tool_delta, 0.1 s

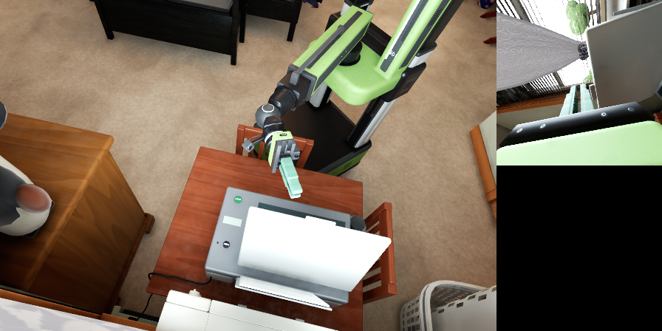R 160 611 317, 21 -10 -97, 2 100 -10, 9. Camera 1053, 7 85 53, 100 -8 0

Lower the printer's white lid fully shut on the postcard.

R516503534500500500491
